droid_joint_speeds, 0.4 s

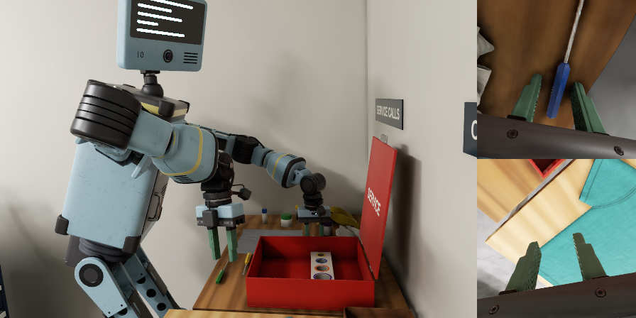R joints -16 108 14 142 74 -70 10, 300 -368 927, 5 -14 -99, 81 -58 12, 41. L joints 93 4 -102 44 87 -69 -55, 593 78 772, -1 1 -100, -99 11 1, 37. Torso joints 460. Base. Camera 364 -1199 1285, -2 99 -16, 100 1 -6

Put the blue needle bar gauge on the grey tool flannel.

[0.56, -0.46, -0.60, -0.01, -0.07, -0.11, -0.06, 0.63, -0.02, -0.01, 0.00, -0.03, 0.00, 0.00, -0.02, 0.66, 0.003, 0.000, 0.000, 0.000]
